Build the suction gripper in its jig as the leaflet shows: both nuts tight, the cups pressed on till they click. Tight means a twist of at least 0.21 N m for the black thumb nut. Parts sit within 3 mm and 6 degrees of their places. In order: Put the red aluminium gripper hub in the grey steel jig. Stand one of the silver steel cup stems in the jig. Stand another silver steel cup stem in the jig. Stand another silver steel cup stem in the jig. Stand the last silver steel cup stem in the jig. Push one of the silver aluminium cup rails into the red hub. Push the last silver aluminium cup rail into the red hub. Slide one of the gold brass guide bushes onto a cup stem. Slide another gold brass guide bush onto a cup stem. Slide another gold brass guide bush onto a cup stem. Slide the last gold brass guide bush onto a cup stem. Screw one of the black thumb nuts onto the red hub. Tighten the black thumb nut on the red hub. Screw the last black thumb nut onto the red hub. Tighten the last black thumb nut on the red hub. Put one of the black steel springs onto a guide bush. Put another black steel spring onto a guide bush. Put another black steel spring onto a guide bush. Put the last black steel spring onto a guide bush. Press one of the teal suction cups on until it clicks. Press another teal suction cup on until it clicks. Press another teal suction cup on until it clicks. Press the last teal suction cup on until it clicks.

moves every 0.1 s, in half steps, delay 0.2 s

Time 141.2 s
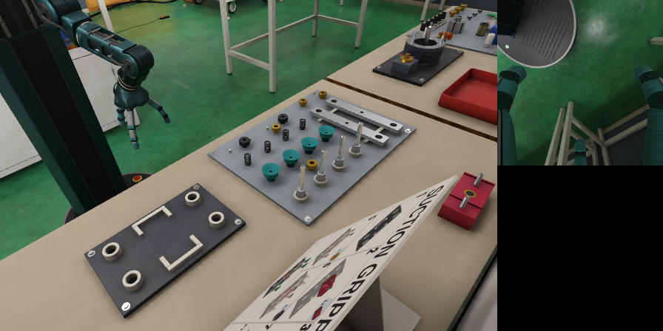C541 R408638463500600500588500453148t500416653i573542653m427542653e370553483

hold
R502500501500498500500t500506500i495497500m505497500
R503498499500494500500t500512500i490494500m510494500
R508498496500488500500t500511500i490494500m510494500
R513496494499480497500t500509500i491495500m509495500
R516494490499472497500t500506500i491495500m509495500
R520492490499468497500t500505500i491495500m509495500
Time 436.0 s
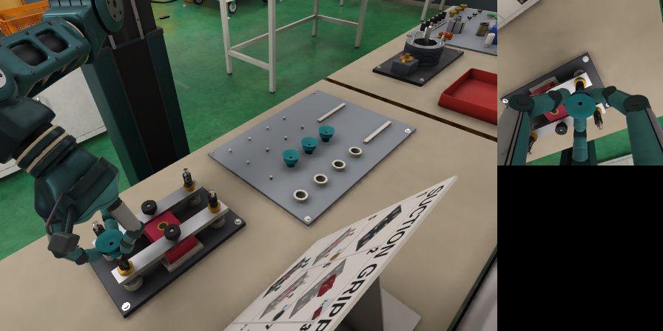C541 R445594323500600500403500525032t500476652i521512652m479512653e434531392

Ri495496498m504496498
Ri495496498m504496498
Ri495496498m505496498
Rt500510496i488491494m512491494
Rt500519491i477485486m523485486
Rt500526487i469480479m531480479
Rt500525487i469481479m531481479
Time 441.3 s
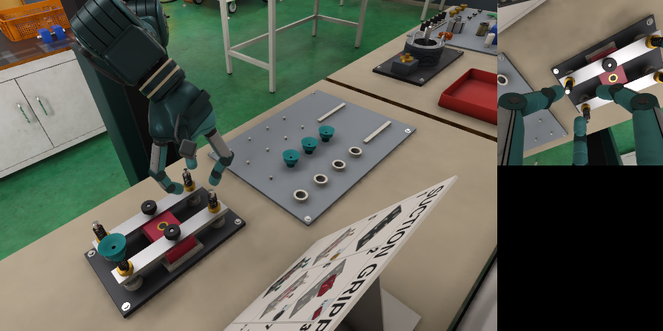C541 R477588354500600500403500525050t500467652i529517653m471517653e447550422

R573526572
R571524572
R571524572
R574524571
R574524571
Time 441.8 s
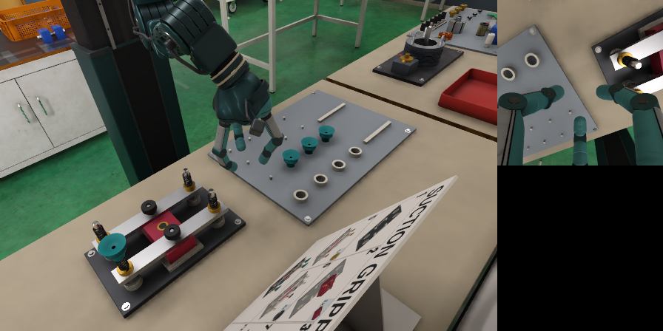C541 R498595374500600500403500525050t500467652i529517653m471517653e450553436

R567526566
R557528557
R543532542
R527536528
R513530513
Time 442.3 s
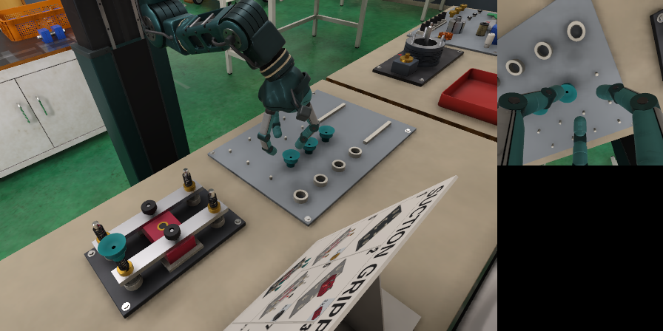C541 R516603392500600500403499525050t500467652i529517653m471517653e452554441

R505520504
hold
hold
hold
R498508499
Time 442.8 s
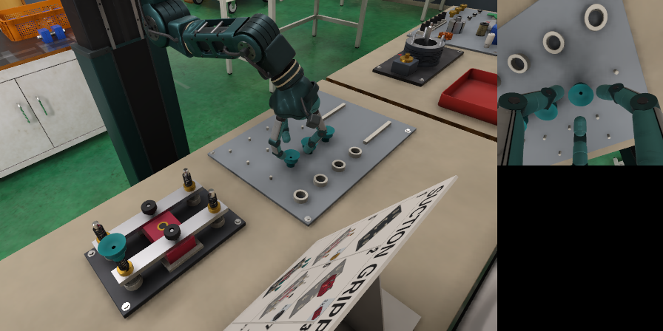C541 R518608395500600500403500524050t500467652i529517653m471517653e452554442

R497518501
R497526501
R498528499
R500522500
R500512500
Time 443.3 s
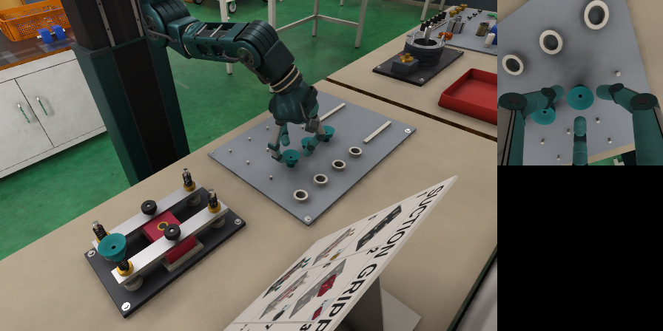C541 R518613395500600500403500525050t500467652i529517653m471517653e451554442

R500506500
R500502500
hold
hold
Rt500505500i495497500m505497500
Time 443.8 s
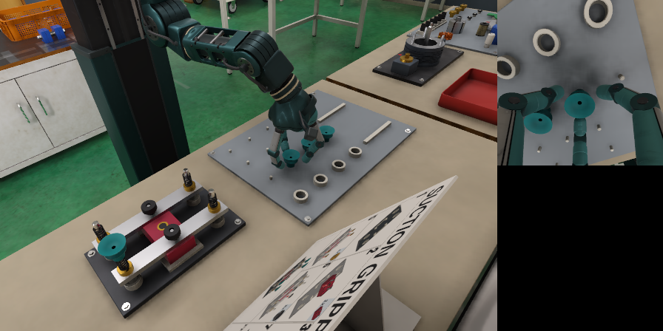C541 R518615395500600500403500525050t500467652i529517653m471517653e451554442

Rt500511500i490494500m510494500
Rt500512500i489494500m511494500
Rt500501500i497498499m502499499
Rt500503498i494497497m505497497
hold
R500494500t500505498m506496498
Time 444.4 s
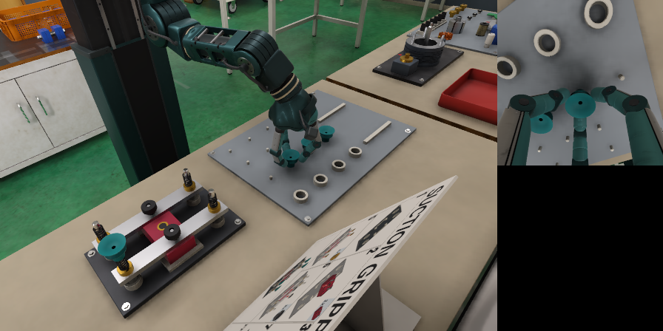C541 R518615395500600500403500524034t500475653i522513653m478513653e451554442

R500484500
R495466496
R484446491t500504499i494497498
R463438477
R439440461
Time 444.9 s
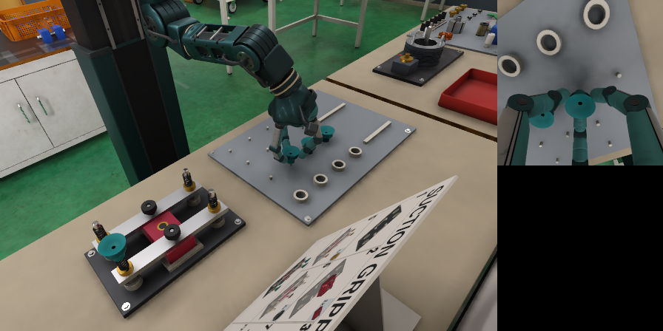C541 R517609394500600500403500524032t500476652i521512652m479512652e451554442

R422450449
R413460444
R410470441
R411476439
R411478439
